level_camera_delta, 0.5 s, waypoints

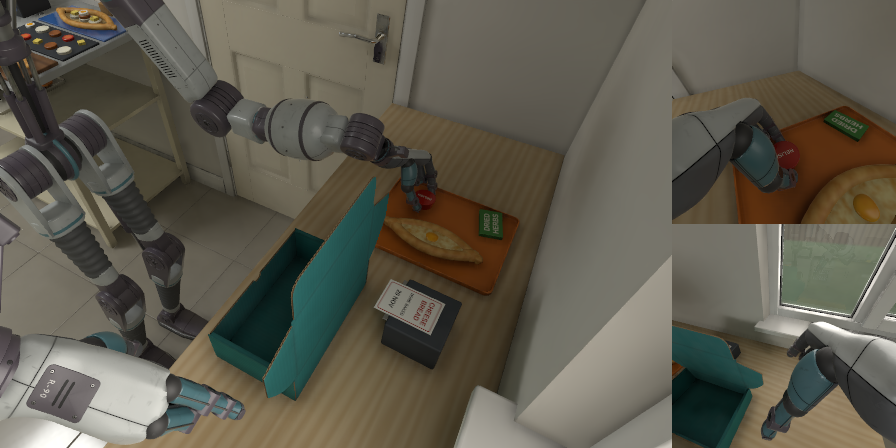R -155 462 193, 19 89 42, 89 3 -46, 83, tips 21 -14 152, 22 125 154, 8 54 93. L 241 756 794, 36 88 -30, -64 0 -77, 30, tips 22 -22 153, 22 -91 155, 9 -54 81. Base. Camera 783, 2 74 68, 100 -3 0

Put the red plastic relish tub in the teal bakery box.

R500499500500500500499t500500500i500504498m500500501 L453447479500501500485t501489499i501510499m500499498 B500500500
